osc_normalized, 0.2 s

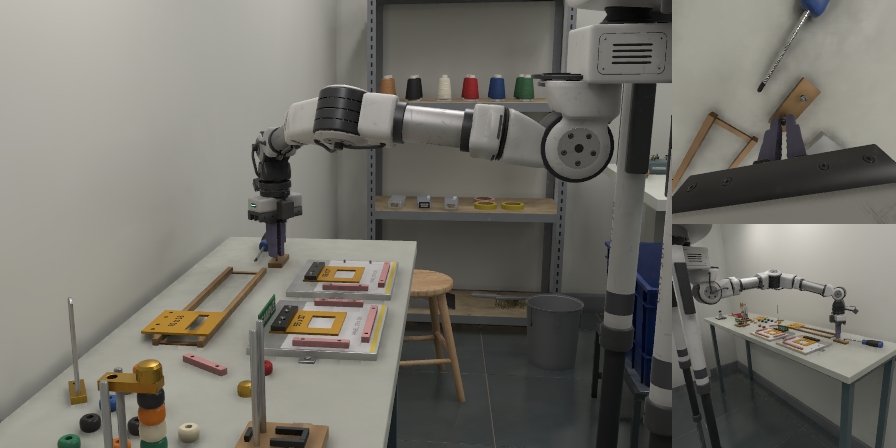R 788 -321 33, 0 -1 -100, -63 -78 0, 8. Base. Camera 429 1196 425, 15 -97 -21, -99 -15 -1

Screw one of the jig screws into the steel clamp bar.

[-0.039, 0.046, 0.105, 0.000, 0.001, 0.174, 0.99, 0.000, 0.000, 0.000]
